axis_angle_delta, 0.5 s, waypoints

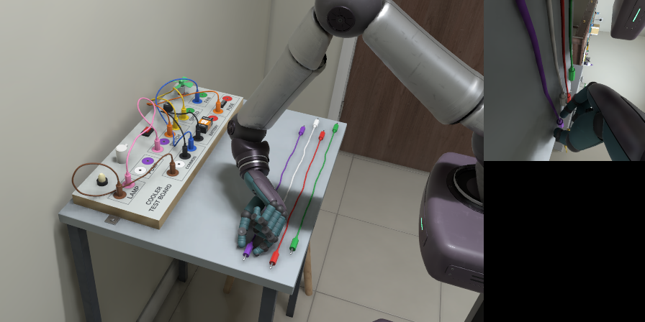R 439 148 830, 17 81 -56, -98 21 1, 8, tips 14 30 124, 15 64 125, 6 43 74, -10 40 66, -21 39 59. Base. Camera 288 787 1534, 22 -76 -61, -94 -32 7

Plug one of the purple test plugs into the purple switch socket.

position: 0.0 0.0 0.0; rotation: -1.00 -0.07 -0.04 0.1; gripper: 0.1; thumb: 0.1 0.5 0.0; index: 0.1 -0.8 0.0; middle: 0.0 0.0 0.0; ring: 0.0 0.0 0.0; little: 0.0 0.0 -0.1
base: 0.0 0.0 0.0
